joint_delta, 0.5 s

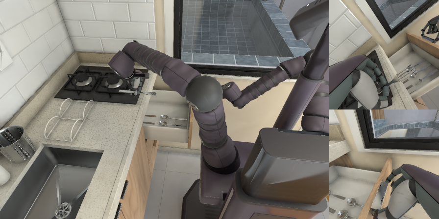R joints -5 51 44 133 -138 50 167, 412 264 186, -2 64 -77, 100 1 -2, 35, tips 16 7 139, 16 76 135, 7 38 65, -9 36 57, -23 36 52. L joints 25 -29 -22 110 6 59 -56, 232 550 357, -1 0 -100, -100 1 1, 0, tips 17 -30 122, 17 -50 123, 7 -37 66, -9 -37 57, -22 -35 52. Torso joints 380. Camera -511 302 983, 71 12 -69, 14 -99 -2

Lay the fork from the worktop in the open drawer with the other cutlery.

R500497501501501505503485t504523498i501480495m500500500r500500500l500500500 L512568683538473380681501t501494497i501507496m500500500r500501500l500501500
